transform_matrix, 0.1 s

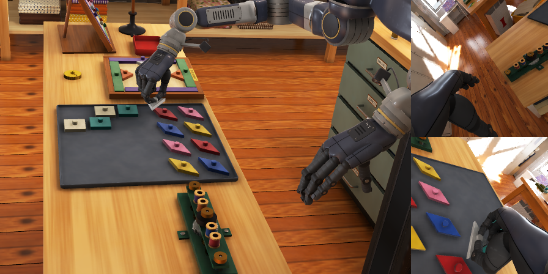R 525 -358 61, 4 4 -100, 75 66 6, 2, tips 18 34 106, 19 58 108, 6 44 65, -10 41 58, -21 40 53. L 335 347 251, 0 0 -100, -100 0 0, 96, tips 15 12 123, 21 -106 124, 4 -106 125, -13 -107 122, -28 -104 102. Base. Camera 812 1149 827, -25 -84 -49, -97 23 10
right matrix: -0.659 0.751 0.043 0.525 0.752 0.658 0.042 -0.358 0.003 0.060 -0.998 0.061; gripper: 0.002; thumb: 0.018 0.034 0.106; index: 0.019 0.058 0.108; middle: 0.006 0.044 0.065; ring: -0.010 0.041 0.058; little: -0.021 0.040 0.053
left matrix: 0.000 -1.000 -0.003 0.335 -1.000 0.000 -0.002 0.347 0.002 0.003 -1.000 0.251; gripper: 0.096; thumb: 0.015 0.012 0.123; index: 0.021 -0.106 0.124; middle: 0.004 -0.106 0.125; ring: -0.013 -0.107 0.122; little: -0.028 -0.104 0.102
base: 0.000 0.000 0.000

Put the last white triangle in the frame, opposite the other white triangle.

right matrix: -0.536 0.842 0.053 0.518 0.844 0.535 0.032 -0.396 -0.001 0.062 -0.998 0.061; gripper: 0.000; thumb: 0.018 0.035 0.105; index: 0.019 0.054 0.106; little: -0.021 0.041 0.052
left matrix: 0.001 -1.000 -0.002 0.335 -1.000 -0.001 -0.002 0.347 0.002 0.002 -1.000 0.251
